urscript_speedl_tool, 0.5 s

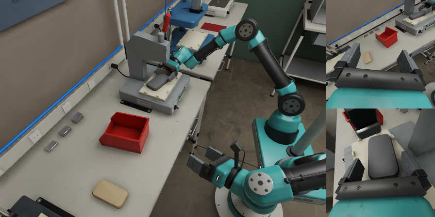R 2 778 1020, -63 34 -70, -74 0 67, 94. L 120 581 341, -70 17 69, 68 47 57, 94. Camera 910, 0 72 69, 100 0 0

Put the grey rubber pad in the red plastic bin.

speedl(in_tool([-0.011, 0.001, 0.007, 0.05, -0.02, -0.01]), a=5) # right
rq_move(0) # right
speedl(in_tool([0.000, 0.000, 0.000, 0.00, 0.00, 0.00]), a=5) # left
rq_move(0) # left
